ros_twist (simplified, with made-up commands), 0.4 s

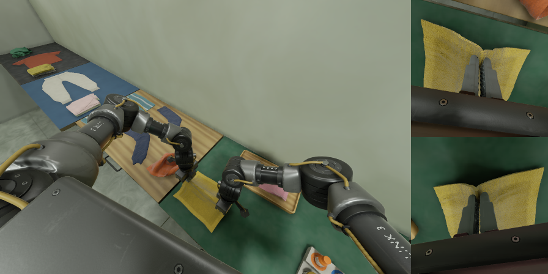R 378 51 71, 0 0 -100, -98 22 0, 4. L 428 269 71, 0 0 -100, 97 -23 0, 5. Base. Head 25 48. Camera 122 33 816, 61 28 -75, 42 -91 0

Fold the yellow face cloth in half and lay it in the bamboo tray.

right_twist: {linear: {x: 0.012, y: -0.011, z: 0.214}, angular: {x: 0.00, y: 0.00, z: 0.00}}
right_gripper: {position: 0.006}
left_twist: {linear: {x: 0.013, y: -0.010, z: 0.215}, angular: {x: 0.00, y: 0.00, z: 0.00}}
left_gripper: {position: 0.006}
cmd_vel: {linear: {x: 0.000, y: 0.000}, angular: {z: 0.000}}
head: {pan: 0.00, tilt: 0.00}
